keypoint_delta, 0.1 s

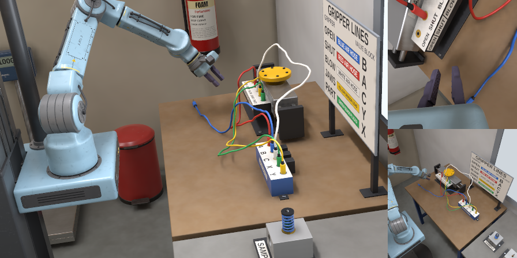R -5 752 1938, 61 78 -10, -56 33 -76, 24. Camera 870, -5 43 90, 99 11 0

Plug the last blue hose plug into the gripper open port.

R496500508482514500473515507
